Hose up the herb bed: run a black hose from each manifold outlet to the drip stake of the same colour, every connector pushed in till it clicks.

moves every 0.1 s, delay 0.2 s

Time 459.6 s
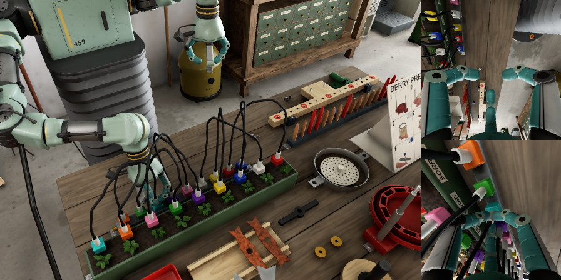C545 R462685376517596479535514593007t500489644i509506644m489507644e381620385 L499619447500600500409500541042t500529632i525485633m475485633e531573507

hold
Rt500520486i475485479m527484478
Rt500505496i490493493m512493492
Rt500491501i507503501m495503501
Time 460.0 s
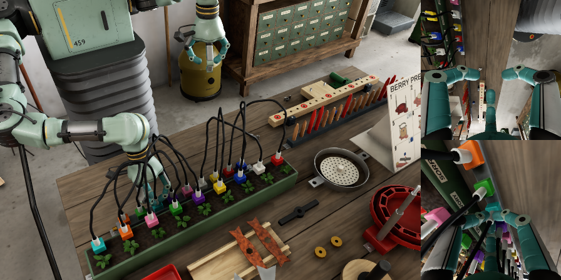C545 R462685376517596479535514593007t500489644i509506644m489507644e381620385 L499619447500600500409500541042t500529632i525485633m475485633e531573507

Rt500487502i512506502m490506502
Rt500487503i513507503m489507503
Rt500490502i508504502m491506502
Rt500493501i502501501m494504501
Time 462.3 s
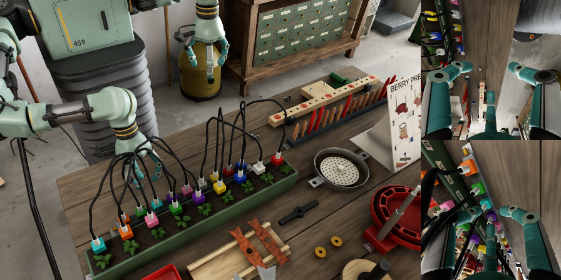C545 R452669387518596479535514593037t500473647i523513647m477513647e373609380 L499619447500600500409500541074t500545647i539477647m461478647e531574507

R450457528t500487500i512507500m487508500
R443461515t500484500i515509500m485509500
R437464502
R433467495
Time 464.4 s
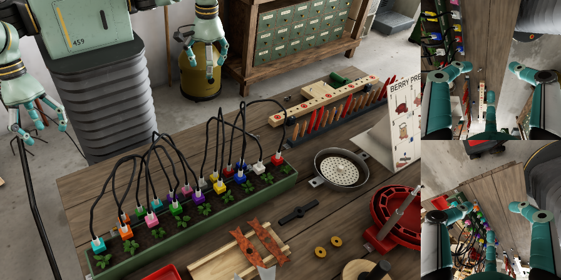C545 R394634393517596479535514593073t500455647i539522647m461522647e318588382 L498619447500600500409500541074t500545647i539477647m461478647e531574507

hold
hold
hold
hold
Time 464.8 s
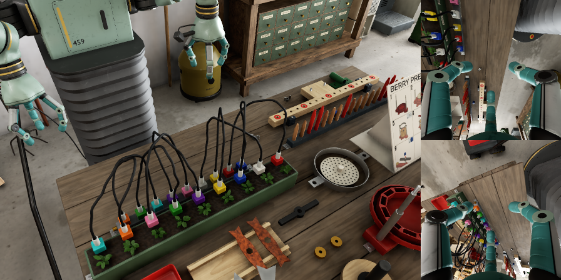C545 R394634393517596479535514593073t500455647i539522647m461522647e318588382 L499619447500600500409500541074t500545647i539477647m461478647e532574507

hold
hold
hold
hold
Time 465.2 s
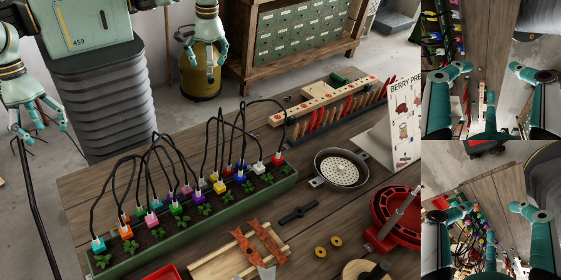C545 R394634393517596479535514593073t500455647i539522647m461522647e318588382 L499619447500600500409500541074t500545647i539477647m461478647e532574507

hold
hold
hold
hold
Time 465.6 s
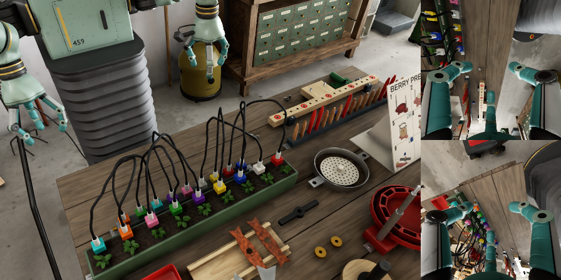C545 R394634393517596479535514593073t500455647i539522647m461522647e318588382 L499619447500600500409500541074t500545647i539477647m461478647e532574507

done
